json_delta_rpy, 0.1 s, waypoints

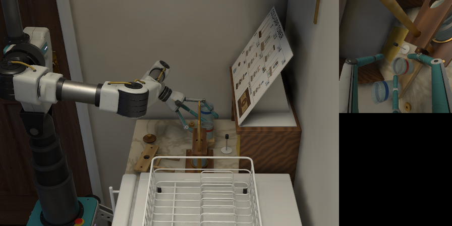R 666 87 101, 79 -6 -61, -61 4 -80, 82, tips 0 -47 199, 41 24 199, -41 24 200. Base. Camera 648 -1399 1134, -8 83 -55, 100 6 -4

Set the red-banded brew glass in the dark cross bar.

{"arm": {"position": {"x": 2.1, "y": -0.2, "z": -1.6}, "rotation": {"roll": 0.5, "pitch": 0.4, "yaw": 0.1}, "thumb": {"thumb_x": 0.0, "thumb_y": 0.3, "thumb_z": 0.1}, "index": {"index_x": 0.3, "index_y": 0.3, "index_z": 0.0}, "middle": {"middle_x": -0.3, "middle_y": 0.3, "middle_z": 0.0}}, "base": {"forward": 0.6, "left": 0.1, "turn_left": 0.0}}
